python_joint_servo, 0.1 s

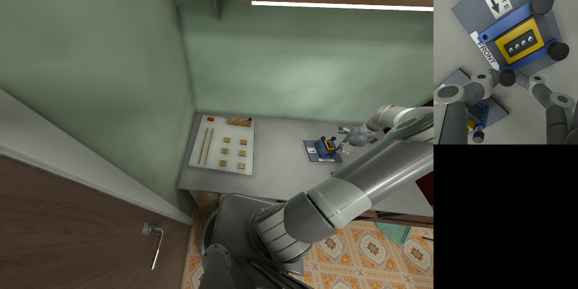R joints 48 53 15 71 -32 66 -28, 592 -427 107, 1 0 -100, 93 -36 1, 18, tips 0 -20 176, 30 119 162, 0 22 178, -30 126 155. Torso joints 829. Base. Camera 7 173 834, 52 13 -85, 24 -97 0
arm.servo_j([0.836, 0.933, 0.267, 1.243, -0.561, 1.160, -0.489])
arm.gripper.move(0.018)
arm.move_thumb(0.000, -0.020, 0.176)
arm.move_index(0.030, 0.119, 0.162)
arm.move_middle(0.000, 0.022, 0.178)
arm.move_ring(-0.030, 0.126, 0.155)
torso.move(0.829)
base.move(0.000, 0.000, 0.000)

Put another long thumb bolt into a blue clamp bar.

arm.servo_j([0.774, 0.925, 0.166, 1.232, -0.476, 1.163, -0.100])
arm.gripper.move(0.003)
arm.move_thumb(0.000, 0.002, 0.167)
arm.move_middle(0.000, 0.004, 0.172)
arm.move_ring(-0.030, 0.126, 0.156)
